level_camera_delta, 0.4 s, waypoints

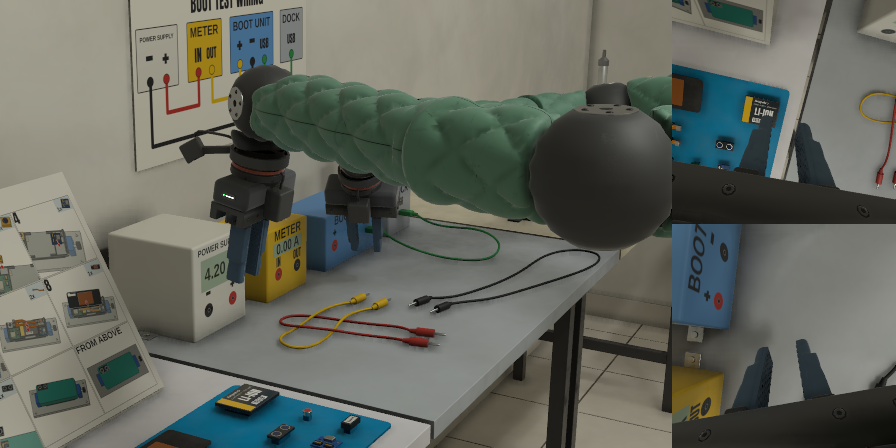R 53 516 1723, 8 91 42, 98 -1 -18, 26. L -108 421 1293, -15 99 9, 48 -1 87, 24. Base. Camera 1349, 0 27 96, 100 -1 0

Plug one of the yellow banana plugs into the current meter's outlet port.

R484518410500551501500 L443492396500500500500 B500500500
